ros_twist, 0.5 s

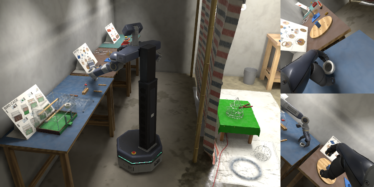R 520 -324 260, 32 28 -91, 68 61 42, 57, tips 15 11 124, 23 83 126, 6 83 126, -10 40 66, -22 40 59. L 635 -2 34, -5 6 -100, -60 80 8, 64, tips 15 -7 124, 24 -86 125, 6 -86 125, -10 -40 65, -21 -38 58. Base. Camera -1402 1731 1185, 55 -69 -46, -78 -62 -1

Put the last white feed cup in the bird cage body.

right_twist: {linear: {x: 0.000, y: 0.000, z: 0.000}, angular: {x: 0.00, y: 0.00, z: 0.00}}
right_gripper: {position: 0.057}
right_thumb: {thumb_x: 0.000, thumb_y: 0.000, thumb_z: 0.000}
right_index: {index_x: 0.000, index_y: 0.000, index_z: 0.000}
right_middle: {middle_x: 0.000, middle_y: 0.000, middle_z: 0.000}
right_ring: {ring_x: 0.000, ring_y: 0.000, ring_z: 0.000}
right_little: {little_x: 0.000, little_y: 0.000, little_z: 0.000}
left_twist: {linear: {x: 0.011, y: -0.012, z: -0.002}, angular: {x: 0.00, y: -0.02, z: 0.00}}
left_gripper: {position: 0.064}
left_thumb: {thumb_x: 0.000, thumb_y: 0.000, thumb_z: 0.000}
left_index: {index_x: 0.000, index_y: 0.000, index_z: 0.000}
left_middle: {middle_x: 0.000, middle_y: 0.000, middle_z: 0.000}
left_ring: {ring_x: 0.000, ring_y: 0.000, ring_z: 0.000}
left_little: {little_x: -0.001, little_y: -0.002, little_z: 0.002}
cmd_vel: {linear: {x: 0.000, y: 0.000}, angular: {z: 0.000}}
